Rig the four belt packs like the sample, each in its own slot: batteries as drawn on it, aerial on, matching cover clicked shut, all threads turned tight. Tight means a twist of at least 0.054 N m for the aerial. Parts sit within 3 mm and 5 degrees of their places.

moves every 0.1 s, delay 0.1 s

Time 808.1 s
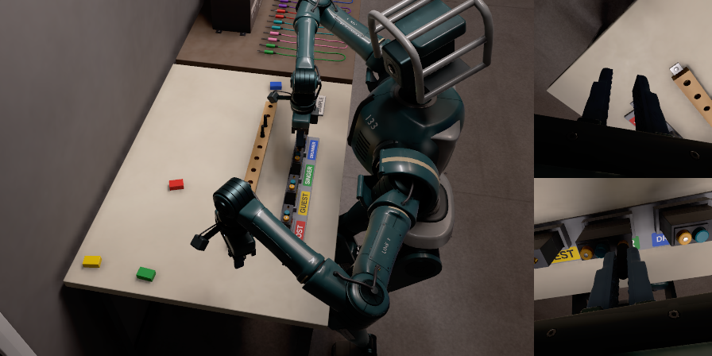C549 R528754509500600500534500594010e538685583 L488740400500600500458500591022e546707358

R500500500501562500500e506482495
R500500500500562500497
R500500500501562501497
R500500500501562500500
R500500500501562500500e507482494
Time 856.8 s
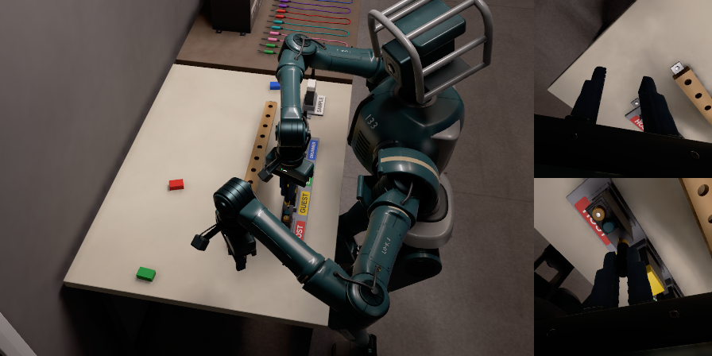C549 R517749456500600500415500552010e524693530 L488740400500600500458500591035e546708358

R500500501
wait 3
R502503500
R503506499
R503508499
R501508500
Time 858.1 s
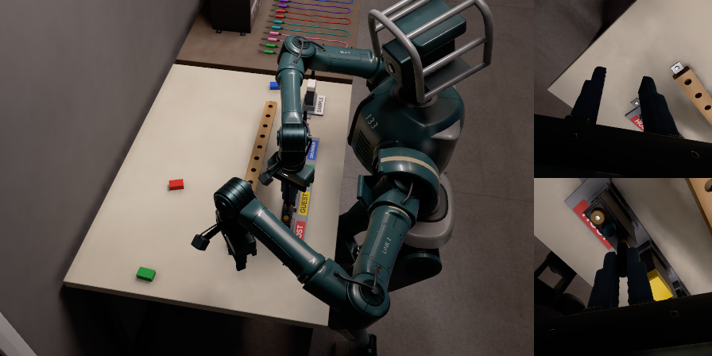C549 R518753456500600499428500569010e523694530 L488740400500600500458500591035e546708358

R500503500501562500500
R500503500501563500500e505487497
R500503500501563500500
R500503500501563500500
R499503500501563500500
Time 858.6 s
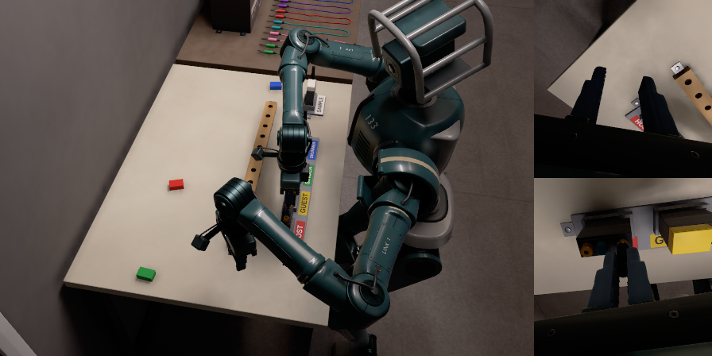C549 R519753455500600500529500596010e526687529 L488740400500600500458500591035e546708358

R499503500501562500500
R499503500501563500500e508484495
R499503500501563500500
R499503500501563501500
R499503500501563501500
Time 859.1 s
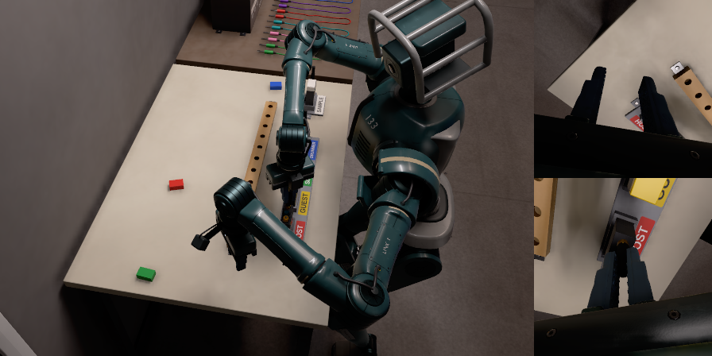C549 R518753455501600500599499517010e529680527 L488740400500600500458500591035e546708358

R499503500501563501500
R499503500501563500500
R499503501501563500500e513482490
R499503501501563501500
R499503501501562501500e512487491
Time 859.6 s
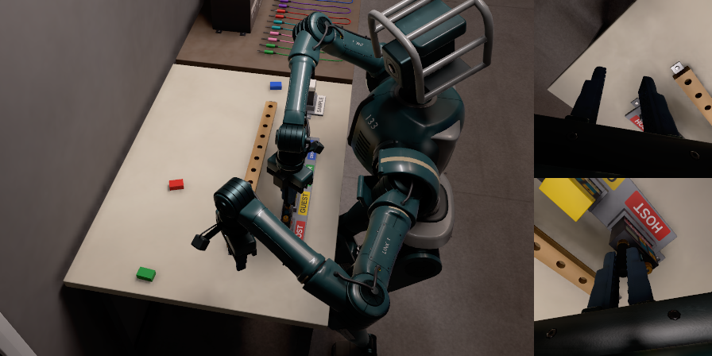C549 R518753455501600499559499419010e535671523 L488739400500600500458500591035e546708358

R499503501501562501500e505496496
R499503501501563500500e502498497
R499503501501563500500e501499498
R499503501501563501500e500501499
R500503501501562501500e500501499
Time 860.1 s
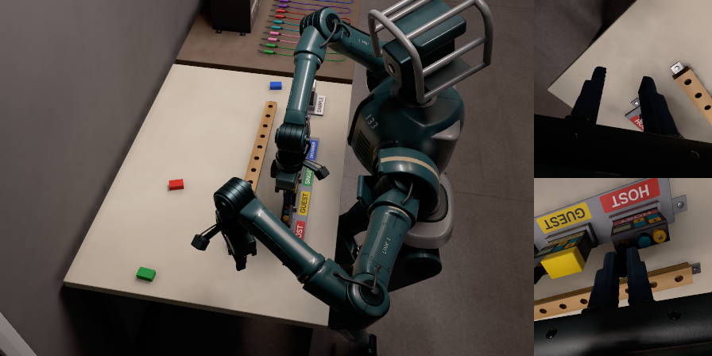C549 R518753455501600499455500411010e537670523 L488740400500600500458500591035e546708358

R499503501501558501500e501499498
R499503501501538500500
R499503501501516500500
hold
hold
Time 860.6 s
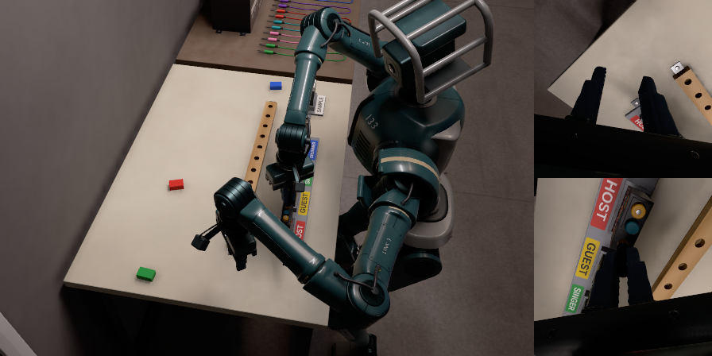C549 R518753455500600499409500458010e537669522 L488740400500600500458500591035e546708358

R500500500500500500500
hold
hold
hold
R500502500501475501510
R500503500500451500500
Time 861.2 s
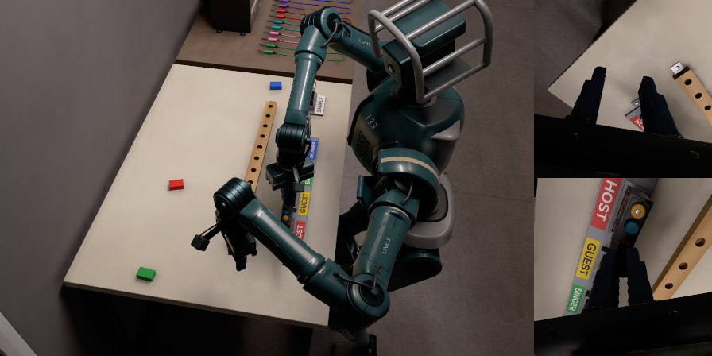C549 R518753455500600499410500456010e537669522 L488740400500600500458500591035e546708358

R500503500500439500500
R499501500500438500500
R500500500500438500500
R500500500500438499500
R500500500500438499500
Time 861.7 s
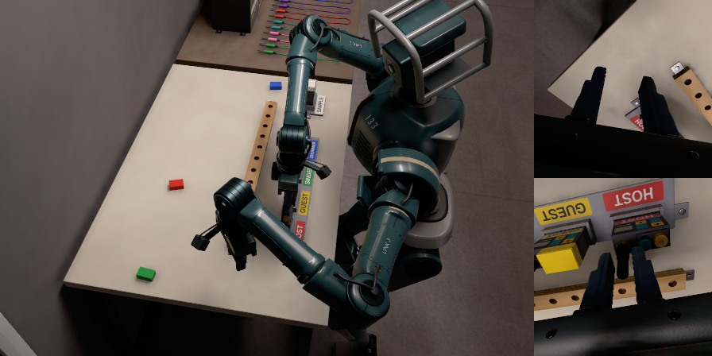C549 R518754455500600500508500400020e530679527 L488740400500600500458500591035e546708358

R500500500499438500500
R500500500499438500500
R500500500500438500500
R500500499500438500500
R500500499500438500500
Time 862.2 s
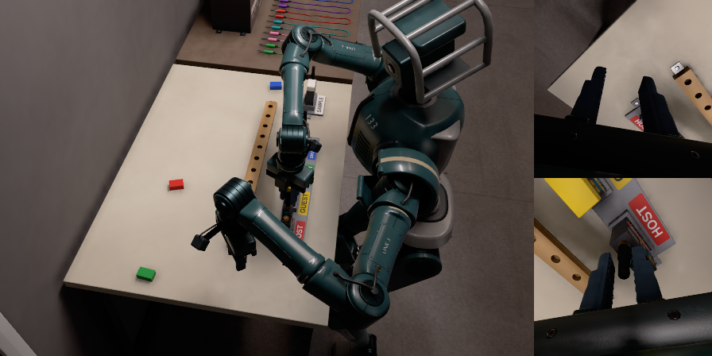C549 R518754455500600500593500463020e526687529 L488740400500600500458500591035e546708358

R500500500500438499500e496510502
R500500500500438499500
R500501500499438499500
R500501500499438500500
R500500500500438500500
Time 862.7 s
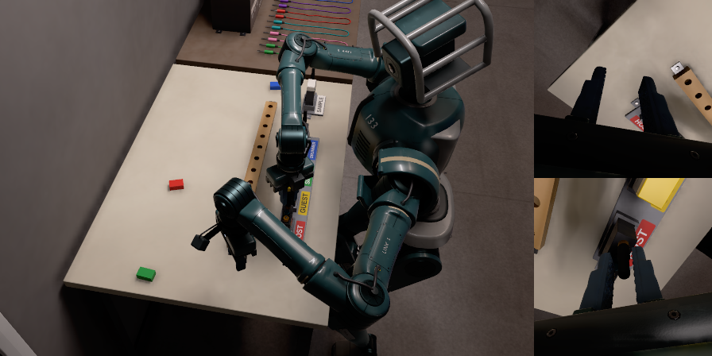C549 R518754455500600500575500566020e523694530 L488740400500600500458500591035e546708358

R501500500500438500500
R501500500500438500500
R500500500500438500500
R500500500500438500500
R500500500500446499488
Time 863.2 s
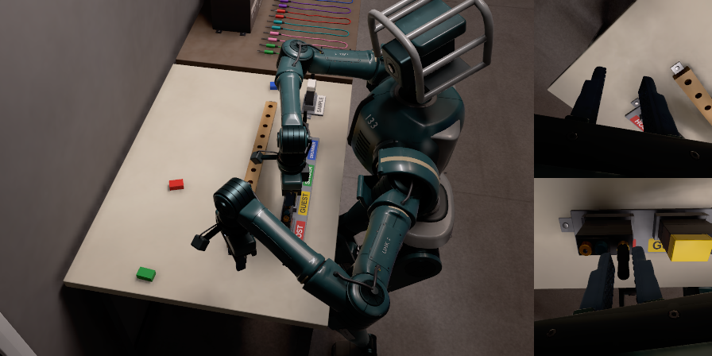C549 R518754455500600500475500597020e522699530 L488740400500600500458500591035e546708358

R500500500500487500500
R500500500500532500500
R500501500501557500500e503489499
R500501500500562500500
R500501500500562500497
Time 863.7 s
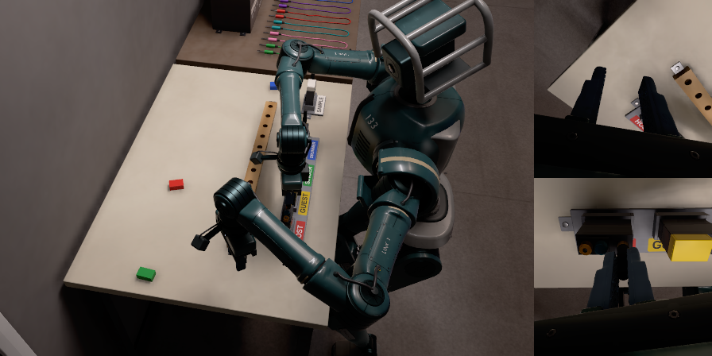C549 R518754455500600500518500598010e523696530 L488740400500600500458500591035e546708358

R500501500501562500500
R500501500501562500500
R500501500501562501500
R499501500500562501500
R499501500500563500500
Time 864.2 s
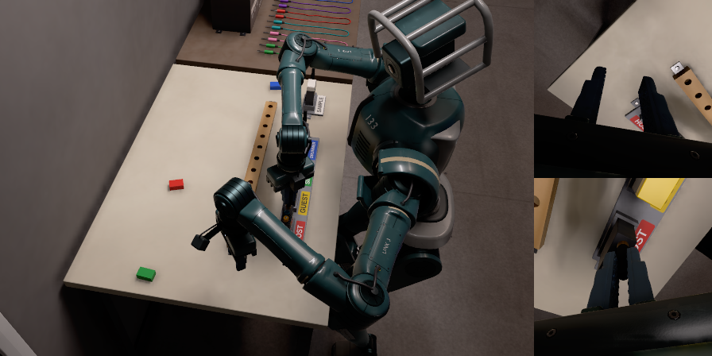C549 R518754455500600500596500528010e524691530 L488740400500600500458500591035e546708358

R500501500501563500500
R500501500501562500500
R500501500501562501500
R499501501500562501500e507483496
R499501501500562500500
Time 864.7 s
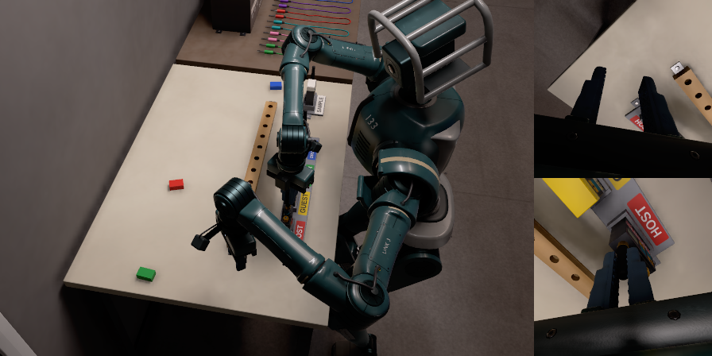C549 R518754455500600500568500426010e527684529 L488740400500600500458500591035e546708358

R499501501501562500500
R499501500501562500500
R499501500501562501500
R499501501501562501500
R499501501501562501500
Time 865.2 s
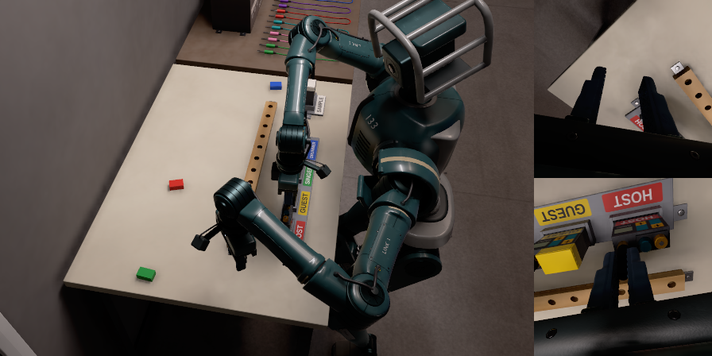C549 R518754455500600499465499406010e531676526 L488740400500600500458500591035e546708358

R499501501501562501500
R500501501501558501500
R500501501501538500500
hold
hold
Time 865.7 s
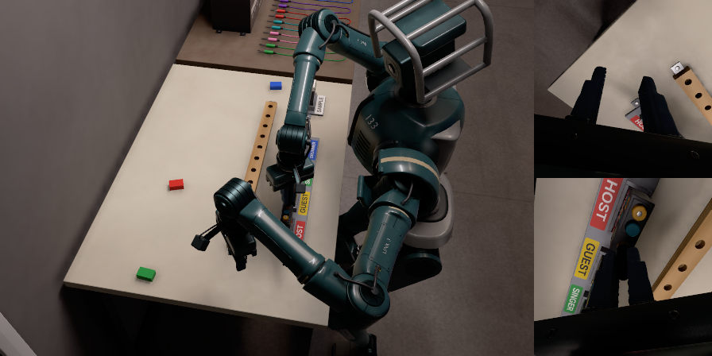C549 R518754455500600500409500458010e536671523 L488740400500600500458500591035e546708358

hold
R500501500500475500510
R500501500500450500500
R500501500500438500500
R500500500500438500500
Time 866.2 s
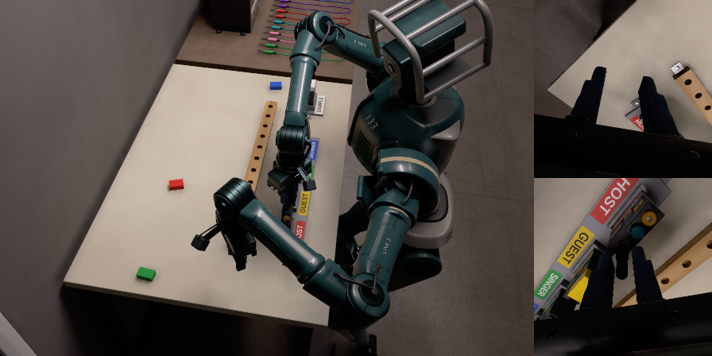C549 R518754456500600500444500417020e533675525 L488740400500600500458500591035e546708358

R501500500500438500500
R500500500500438500500
R500500500499438500500
R500500499499438499500e493513504
R500500499500438499500
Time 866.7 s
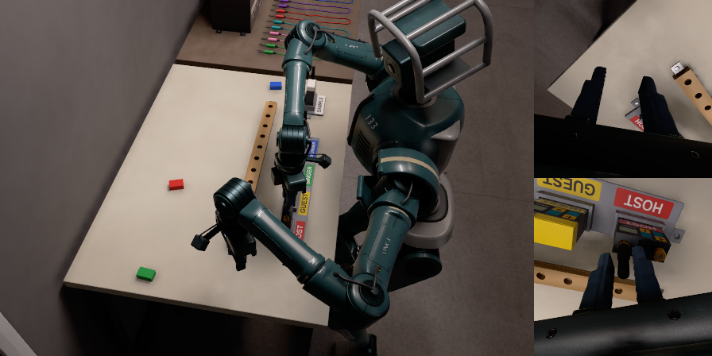C549 R518754455500600499540500408020e528682528 L488740400500600500458500591035e546708358

R500500500500438500500
R500500500500438500500
R500500500500438500500
R500500500500438500500
R500500500499438499500
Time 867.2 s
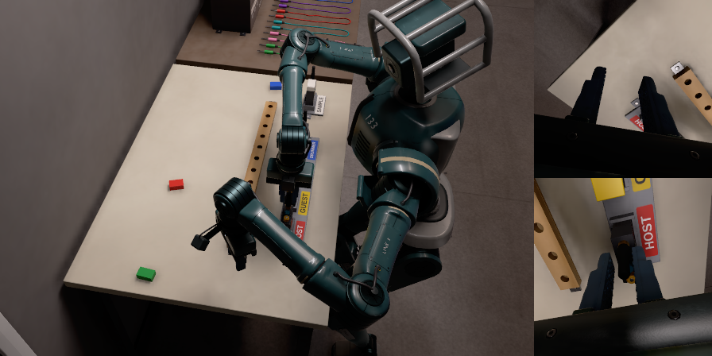C549 R518754455500600500600500494020e525689529 L488740400500600500458500591035e546708358

R500500500500438499500
R500500500500438500500
R501500499500438500500
R501500500500438499500
R500500500500438499500
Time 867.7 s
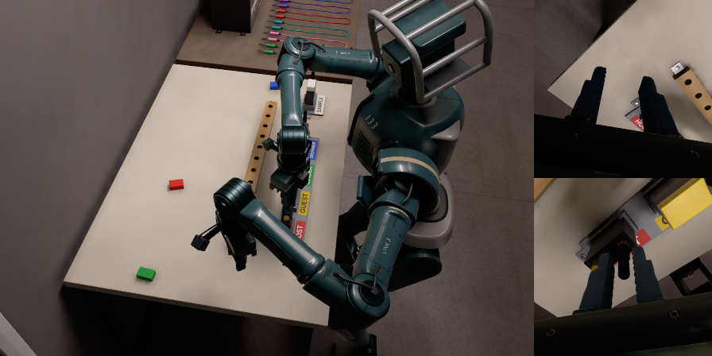C549 R518754455500600500540500592020e523696530 L488740400500600500458500591035e546708358

R500500500499438500500
R500500500500438500500
R500500500500446500488
R500501499500487500500e501497499
R500501500500532500500
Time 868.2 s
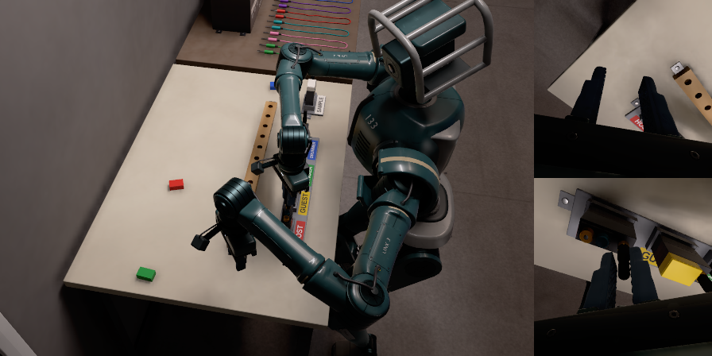C549 R518754455500600500458500591011e522699530 L488740400500600500458500591035e546708358

R500501500500557500500
R500501500500562500500
R500501501501562500497
R500501500501562500500
R500501500500562500500
